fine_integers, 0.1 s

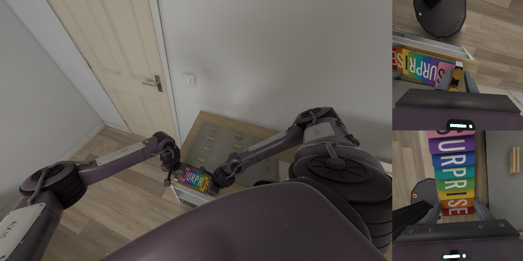R 276 -188 15, 18 16 -97, 68 -73 0, 79. L 392 -49 65, 0 0 -100, 61 79 0, 32. Base. Head -26 52. Camera 124 -36 754, 56 -27 -79, -44 -90 0
27594,-18779,1464,-28266,-11070,-3512,7937,39166,-4888,6517,10163,29697,-20,3218,0,0,0,-4503,8989

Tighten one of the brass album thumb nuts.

27586,-18773,1457,-28259,-11101,-3515,7669,39221,-4848,6446,10153,29700,-23,1918,-1,-1,2,-4499,8989
